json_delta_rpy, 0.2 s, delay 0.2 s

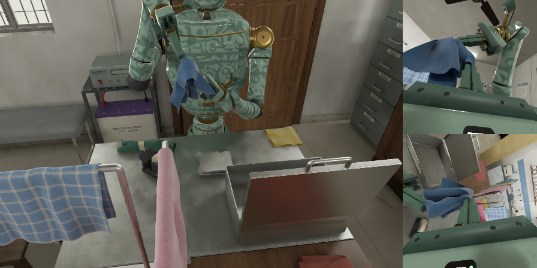R 569 -93 495, 75 35 -56, 60 -2 80, 2. L 507 -70 404, 37 -63 68, -92 -37 15, 2. Base. Camera 1332 -43 769, -81 0 -59, 2 100 -3

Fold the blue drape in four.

{"right": {"position": {"x": 2.9, "y": -2.8, "z": -1.1}, "rotation": {"roll": 3.6, "pitch": 3.1, "yaw": 4.1}, "grip": 0.03}, "left": {"position": {"x": 0.7, "y": 1.9, "z": 3.9}, "rotation": {"roll": 0.3, "pitch": 6.4, "yaw": -4.3}, "grip": 0.03}}
